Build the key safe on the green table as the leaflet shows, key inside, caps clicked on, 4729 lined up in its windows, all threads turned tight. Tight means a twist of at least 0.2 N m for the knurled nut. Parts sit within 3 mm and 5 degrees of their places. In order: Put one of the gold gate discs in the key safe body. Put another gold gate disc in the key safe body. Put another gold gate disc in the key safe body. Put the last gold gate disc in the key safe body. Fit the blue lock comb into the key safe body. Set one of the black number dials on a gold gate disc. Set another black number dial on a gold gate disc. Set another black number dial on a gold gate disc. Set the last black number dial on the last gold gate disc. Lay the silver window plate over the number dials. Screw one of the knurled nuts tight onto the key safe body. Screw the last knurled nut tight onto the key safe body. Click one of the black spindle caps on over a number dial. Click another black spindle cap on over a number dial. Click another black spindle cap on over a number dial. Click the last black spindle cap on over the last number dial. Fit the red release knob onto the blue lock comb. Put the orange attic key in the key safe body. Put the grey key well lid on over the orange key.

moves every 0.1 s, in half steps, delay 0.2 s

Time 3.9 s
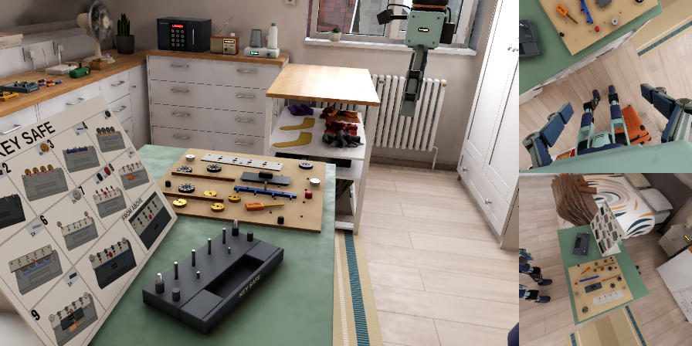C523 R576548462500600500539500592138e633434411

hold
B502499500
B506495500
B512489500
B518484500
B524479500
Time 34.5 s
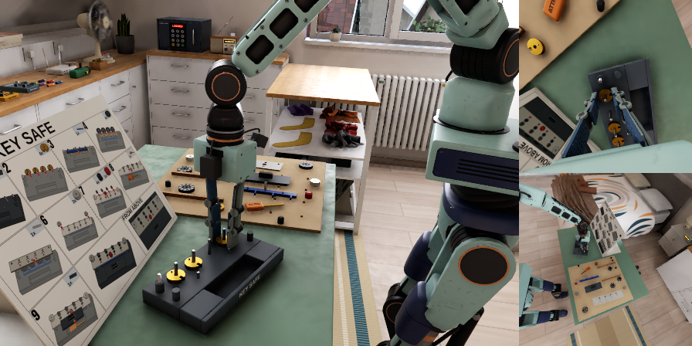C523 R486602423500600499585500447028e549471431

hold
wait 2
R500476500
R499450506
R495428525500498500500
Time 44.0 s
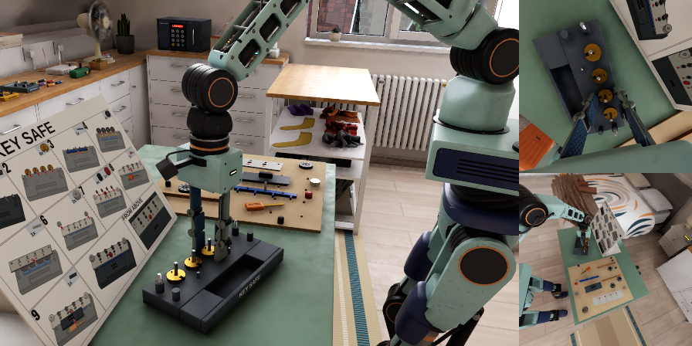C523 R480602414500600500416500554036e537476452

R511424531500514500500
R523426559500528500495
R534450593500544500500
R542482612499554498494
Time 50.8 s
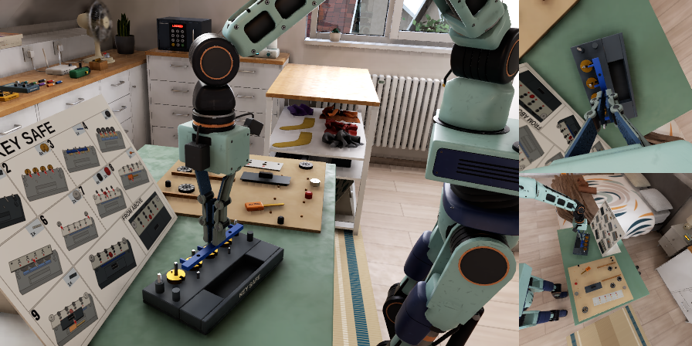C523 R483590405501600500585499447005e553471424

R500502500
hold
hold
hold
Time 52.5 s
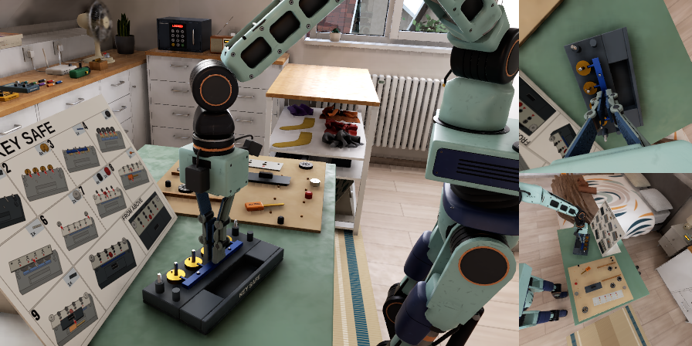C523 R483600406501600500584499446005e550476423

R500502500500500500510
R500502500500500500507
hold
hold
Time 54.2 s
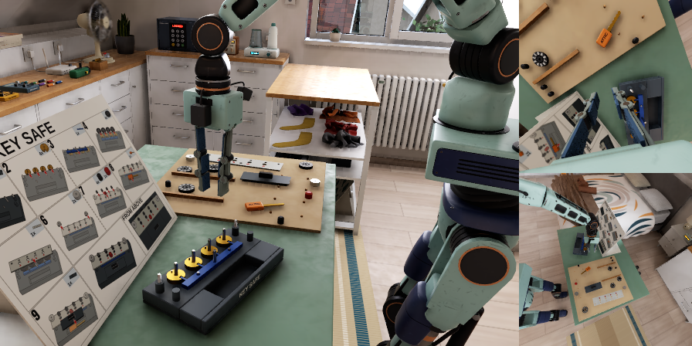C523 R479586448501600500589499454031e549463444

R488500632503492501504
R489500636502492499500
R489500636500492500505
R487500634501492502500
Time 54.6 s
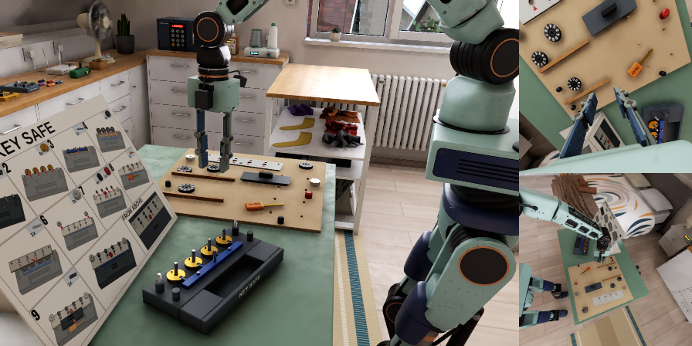C523 R477586477501600500591499459041e545463458

R489502633501492502505
R490512630501492502500
R490526620501494502500
R492542581
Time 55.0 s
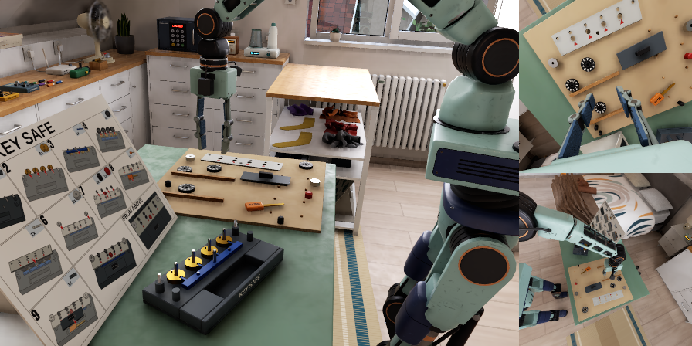C523 R474586506500600499593499464051e541467474

R495552539
R498544511503498501500
R498528501
R500512500
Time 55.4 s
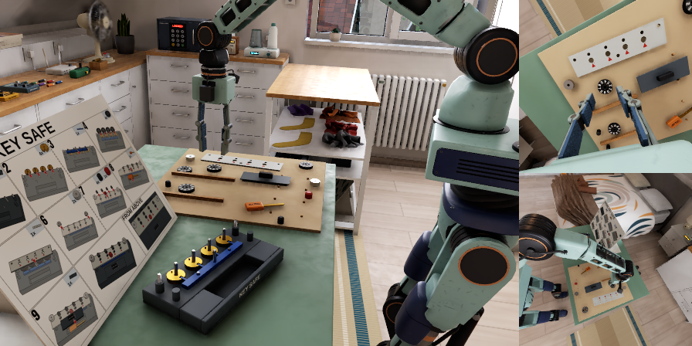C523 R473596522500600499594500466051e536476485

hold
hold
hold
R500518500
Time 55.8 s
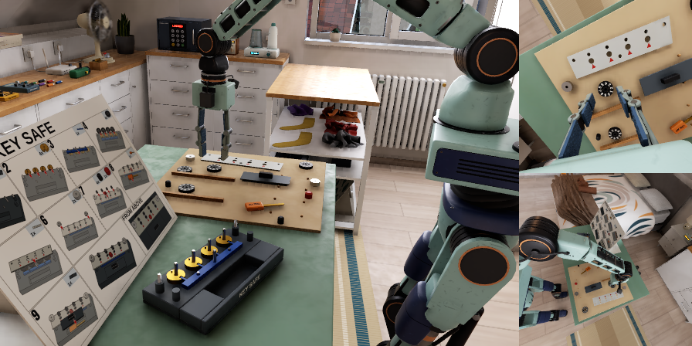C523 R473598522500600500594500467051e535478486

R501536502
R501540502
R501530502
R503520501
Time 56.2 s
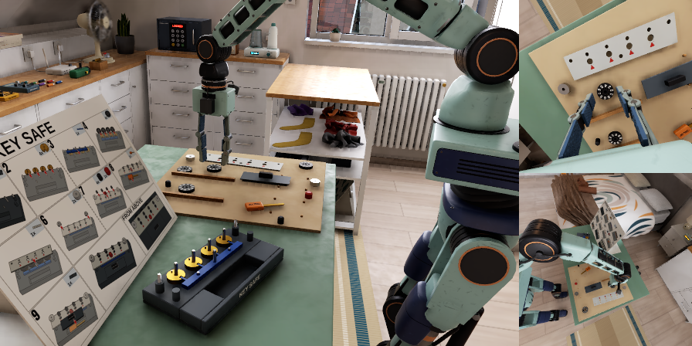C523 R473602522500600500594500467051e534480486

R500512500
R500506500
hold
R500500500
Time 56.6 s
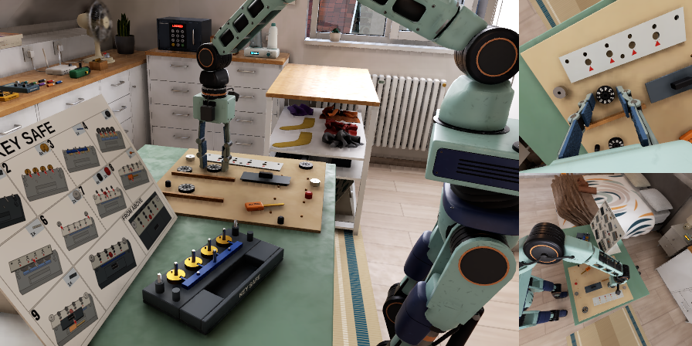C523 R473607522500600500594500467051e533483487

hold
R500500500500500500477
hold
hold
hold
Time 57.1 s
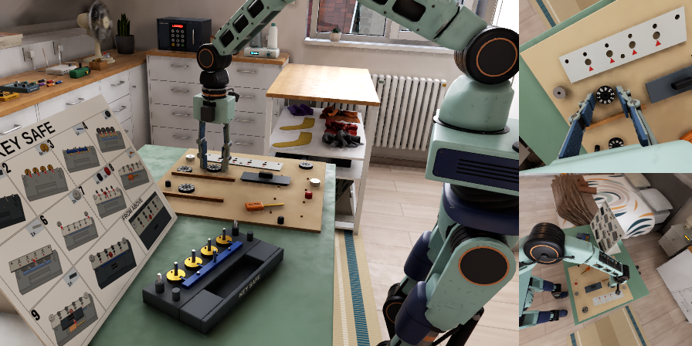C523 R473607522500600500594500467045e533483487

hold
hold
hold
hold
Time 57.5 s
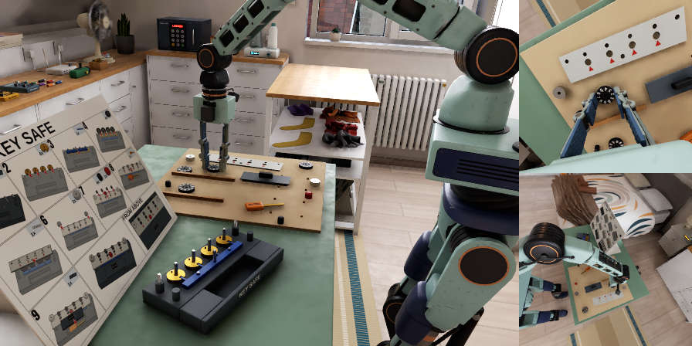C523 R473607522500600500594500467037e533483487

R500472500
R499438496
R499408481
R503402459499502498500
R505430422499506498500
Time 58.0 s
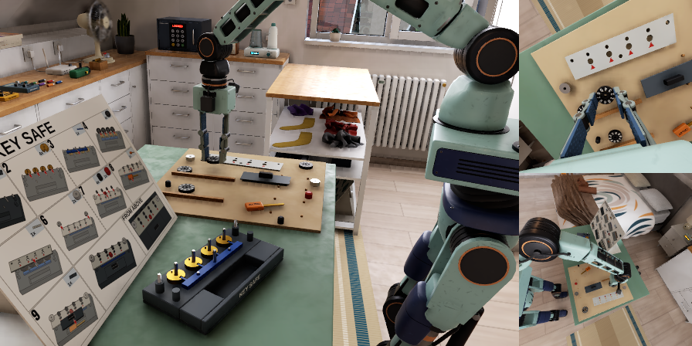C523 R473598521500600500594501467037e535479486

R507468389499508498500
R508494369501508497500
R509500368502508499500
R510500370500508500500
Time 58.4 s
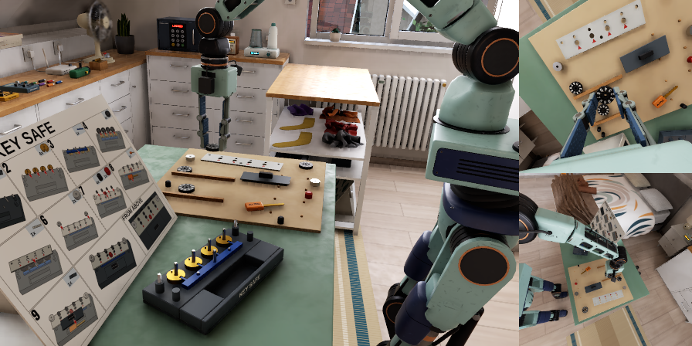C523 R474586503500600500593500463037e541467476

R509500368498508501500
R508500369497508499500
R506500367499508498500
R508500366499508498500
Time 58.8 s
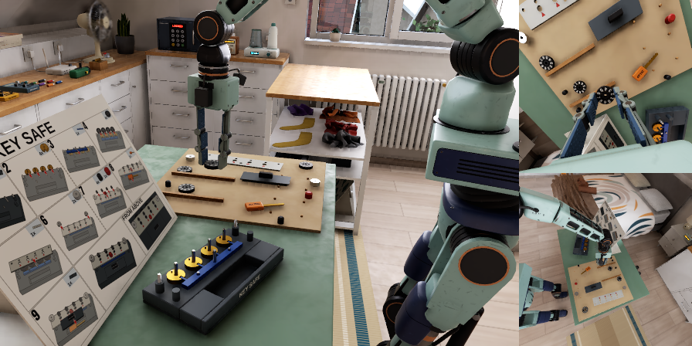C523 R476586474499600500590501457037e545463460

R509500368500508500500
R509500371498508501500
R509500368498508501500
R509502371500508500500
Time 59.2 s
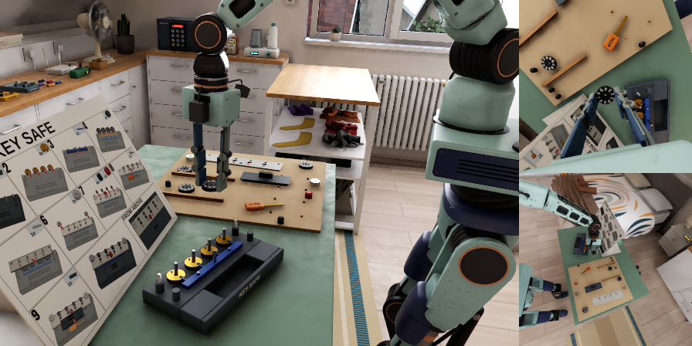C523 R478586446500600500588500452037e548463445

R508504376500508500500
R505516407
R503528444497502499500
R500528476
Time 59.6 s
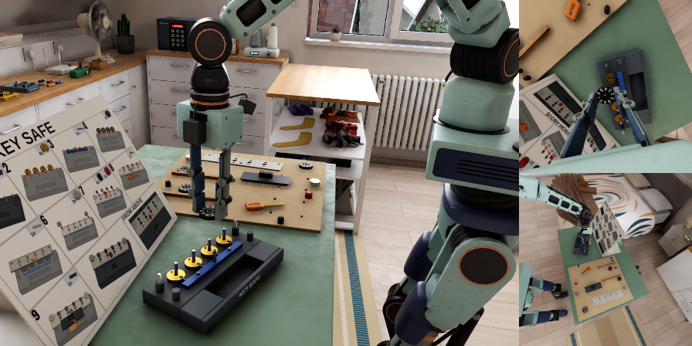C523 R480586419500600501585501447037e552467432

R500520493
hold
hold
R500500500
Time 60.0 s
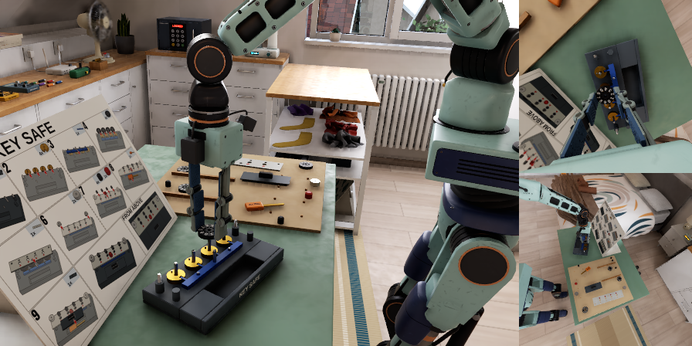C523 R480592414500600500584500446037e551471428

hold
R500502500
R500508500
R500516500500498500500
R500518500
R498514501
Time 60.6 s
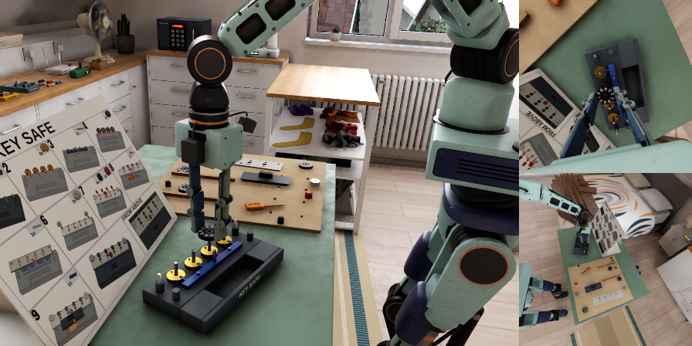C523 R480592414500600500584500446037e550471428

R500508500
R500504500
hold
hold
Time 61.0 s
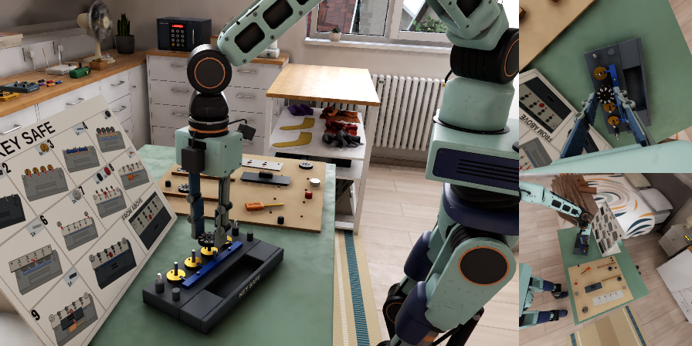C523 R480595414500600500585499447037e549473428

R500508500
R500518500
R500524500
R500522500
R500512500
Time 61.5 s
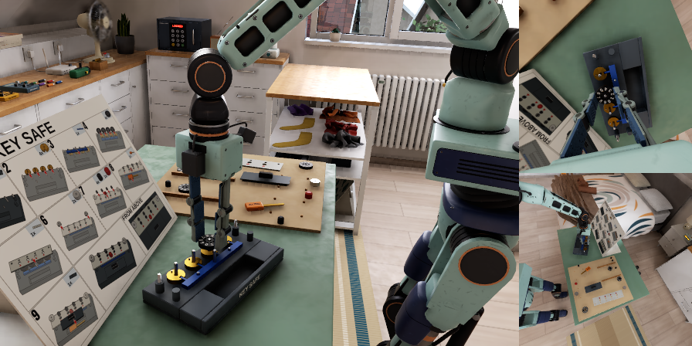C523 R480597414500600500585500447037e549474427

hold
hold
R500502500500500500510
R500502500500500500508
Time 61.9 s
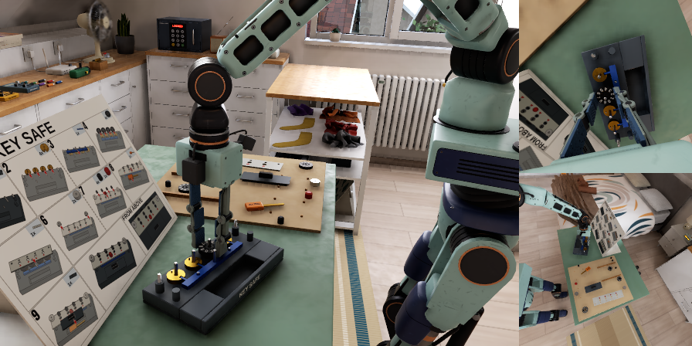C523 R480600414500600500585500447037e548476427

hold
hold
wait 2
R499472503
R497446509
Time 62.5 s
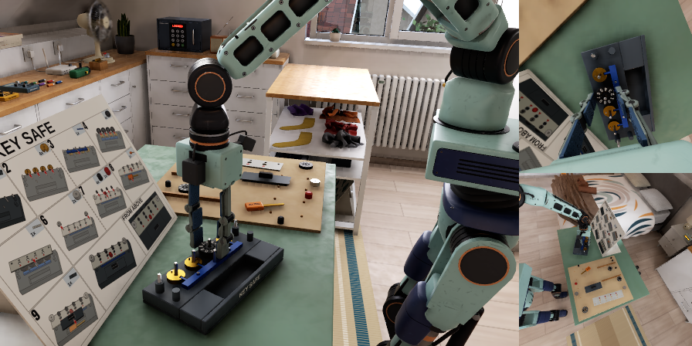C523 R480600414500600500585500447045e548476427

R489434541500494500500
R481440576500490500500
R472464604500488500500
R469486618502484499503
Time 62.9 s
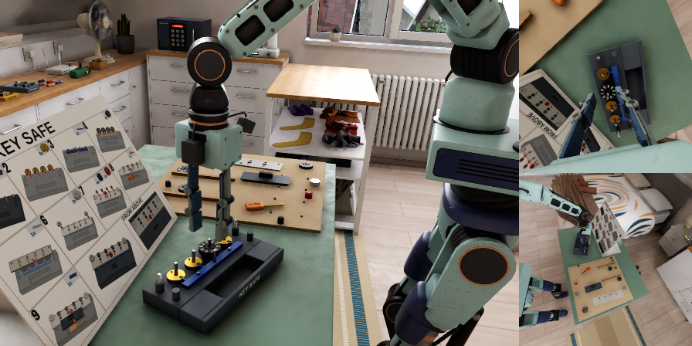C523 R479591418500600500586500449045e550470430

R468500623502484499503
R468500623500484500500
R468500623500484500500
R468500621500484500500
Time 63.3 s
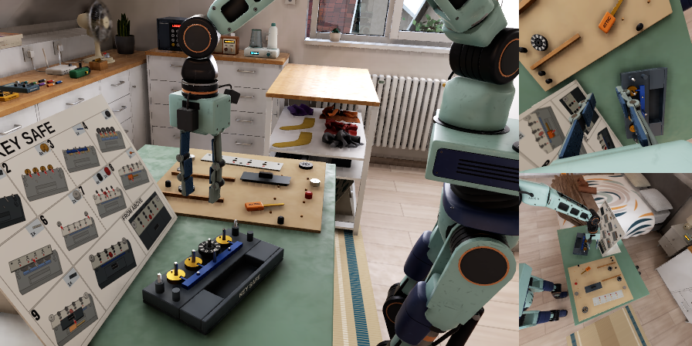C523 R473586442500600500591500458048e546467443

R468500623500484500500
R469500625500484500500
R469500625501484502500
R468502623503484501503
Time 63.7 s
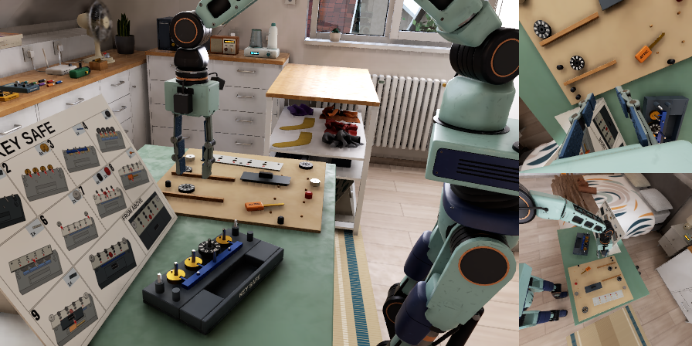C523 R466586468500600499595500469048e540470457

R468500621503484501503
R467504619501484502500
R470516615500484500500
R473532603500486500500
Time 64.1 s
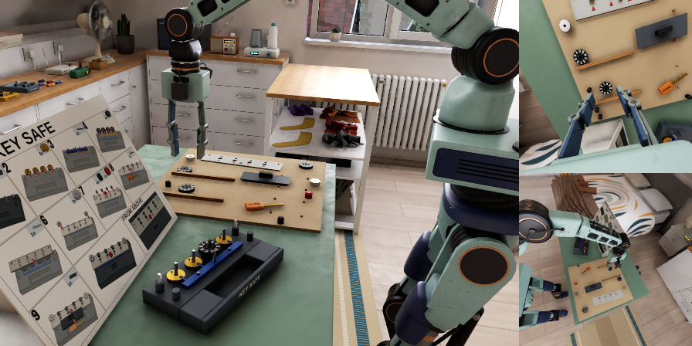C523 R459586495500600500598500481051e534477473

R482546566501492502500
R491548530
R497538507
R498524501501500502500
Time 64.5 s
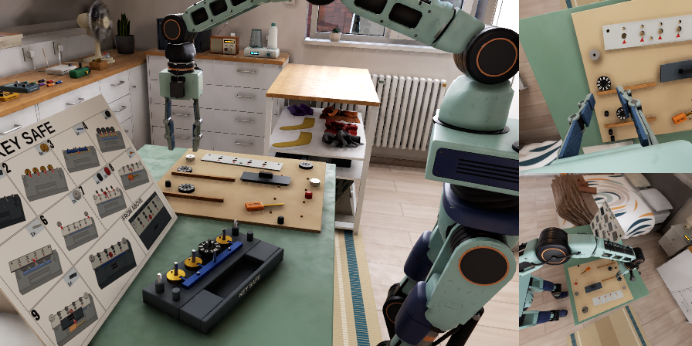C523 R453592516501600500600499491051e530491486

R500512500
R500504500
hold
hold
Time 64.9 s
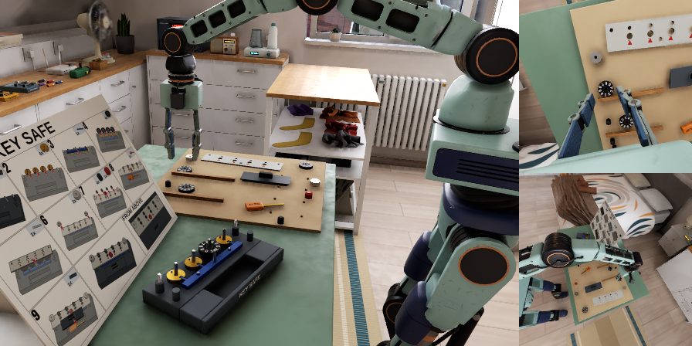C523 R453598517500600500600500491051e529494487

R501518502
R502534503
R502538503
R501528502
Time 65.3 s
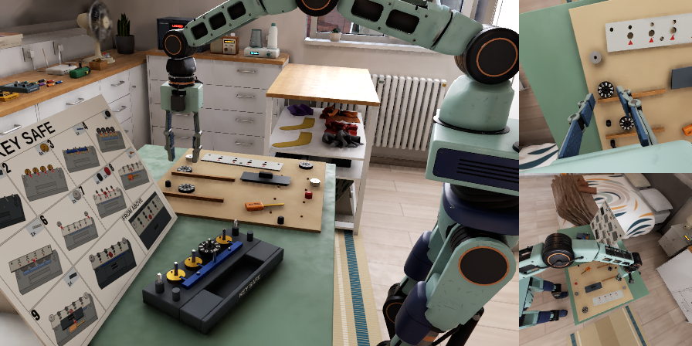C523 R453601517500600500600500491051e528495487

R500522500
R500514500
R500506500
hold
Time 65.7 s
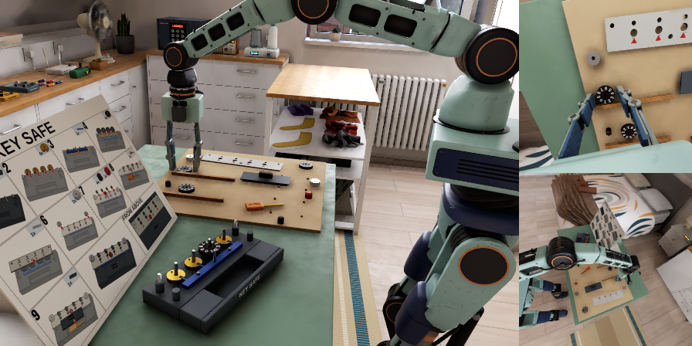C523 R453607517500600500600500491051e527499488

hold
R500500500500500500476
hold
hold
hold
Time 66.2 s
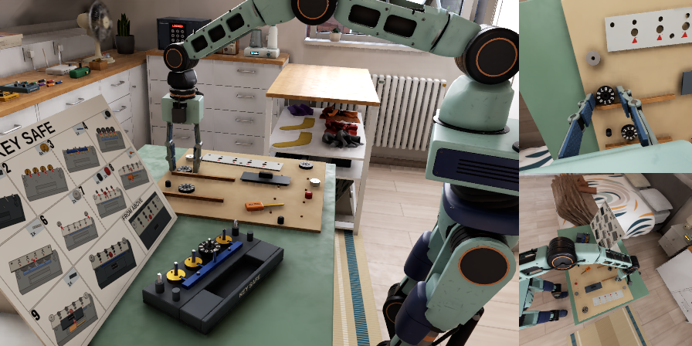C523 R453607517500600500600500491050e527499488

hold
hold
hold
hold
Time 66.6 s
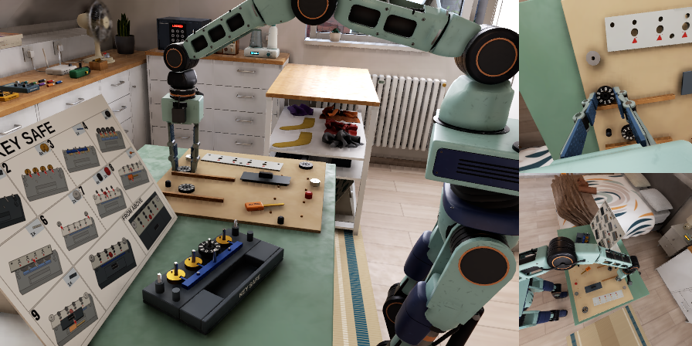C523 R453607517500600500600500491037e527499488

R500470500
R501438497
R504408481
R512404458499504498500
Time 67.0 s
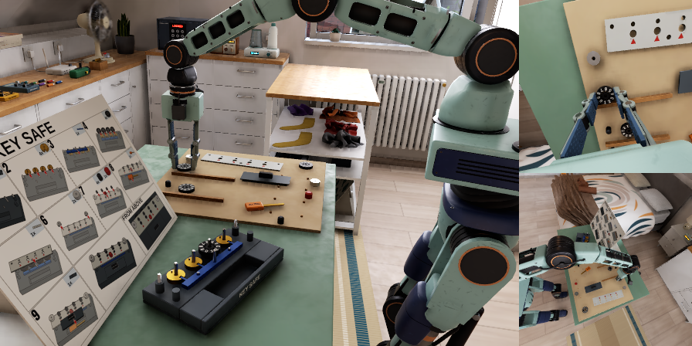C523 R453603517500600500600500491037e528498488

R519430422499510498500
R527468390499514498500
R530492373502514499500
R529498369502514499500
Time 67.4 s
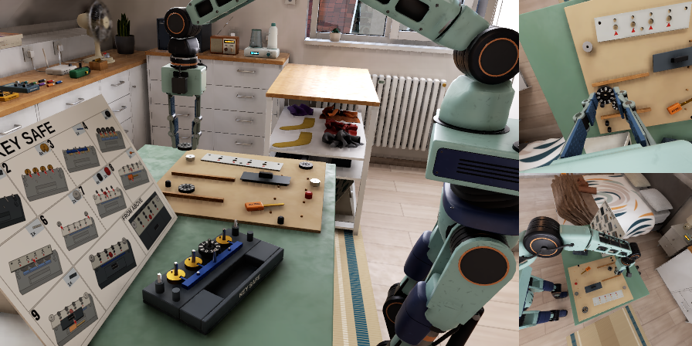C523 R456586505499600500599501486037e532482481

R525500369499516498500
R519500368499516498500
R515500369499514498500
R510500370500514500500
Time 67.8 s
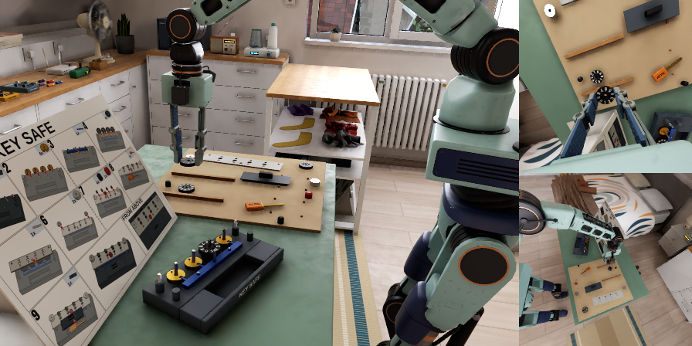C523 R462586477500600500597500475037e537473464

R509500368500514500500
R509500371498514501500
R508500366498516501500
R508500369500516500500
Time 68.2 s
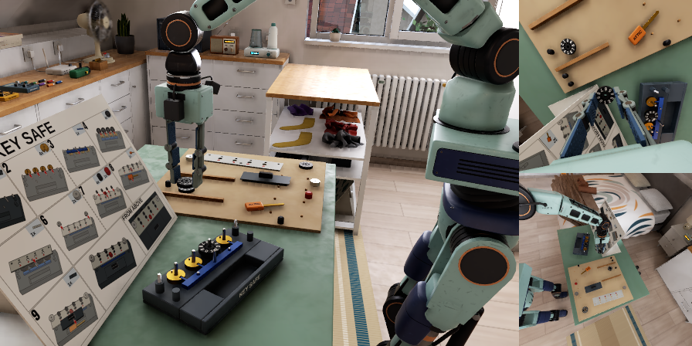C523 R465586449500600501594500465037e541471449

R508500369499514498500
R509502368497514499500
R508500373498514501500
R508502381498514501500
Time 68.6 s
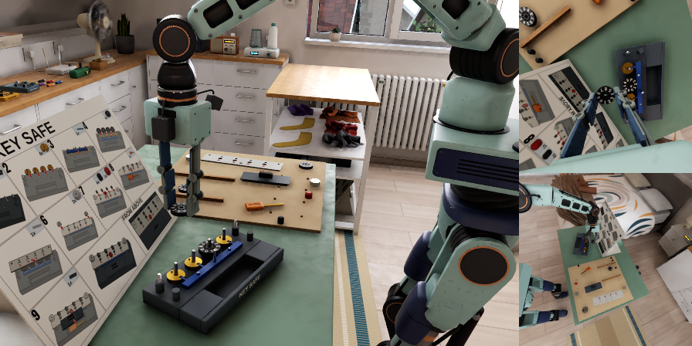C523 R467586420500600501589500454037e544475435

R506516409498510501500
R502530443498506501500
R501528473
R500520493
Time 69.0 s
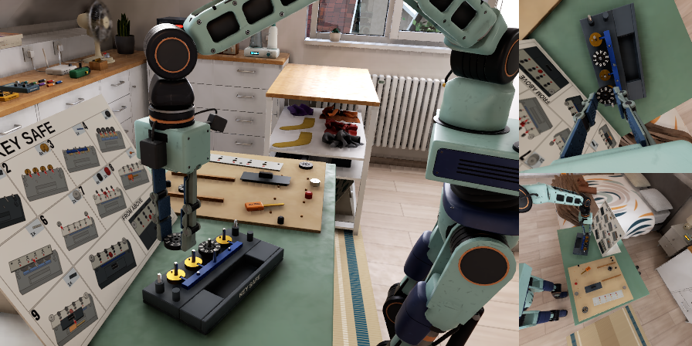C523 R468587399500600501585500447037e545483424

R500510500
hold
hold
hold
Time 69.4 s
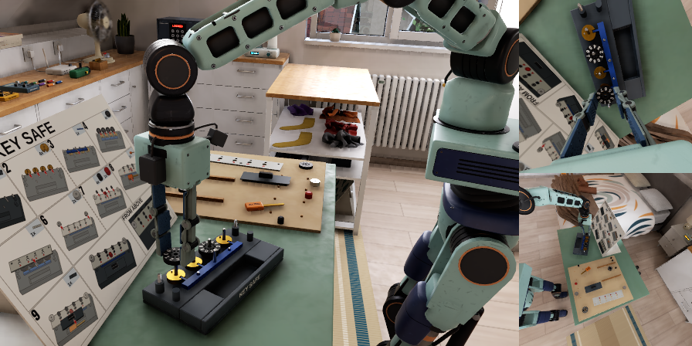C523 R469592395500600500584500446037e545487422

R498508501
R498514501500498500500
R500516500
R500512500
R500508500
hold
